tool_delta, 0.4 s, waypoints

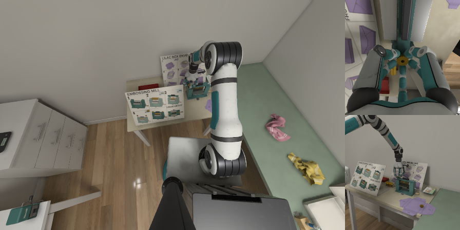R 150 767 667, 1 100 0, -63 0 -77, 30, tips 0 -23 145, 21 -8 145, 14 18 145, -13 19 146, -22 -7 145. Base. Camera 921, 0 90 44, 100 0 0

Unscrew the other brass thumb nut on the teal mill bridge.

R500501501500500595509t500496501i506499501m503504501r497503501l494498500 B500500500
